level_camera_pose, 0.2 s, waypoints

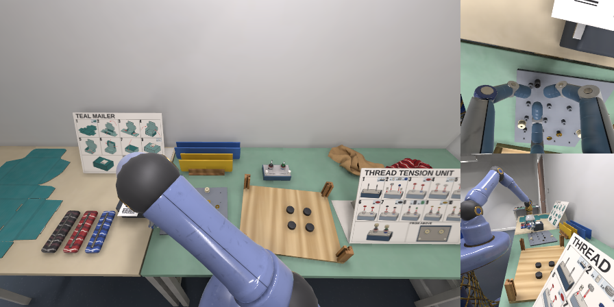R -259 734 400, 1 100 0, 34 0 94, 23, tips 0 -19 133, 17 10 133, -17 10 133. Base. Camera 788, 0 69 72, 100 0 0
R435684350501600500534500594023t500500500i500500500m500500500 B500500500

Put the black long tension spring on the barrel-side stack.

R435684350501600500535500594023
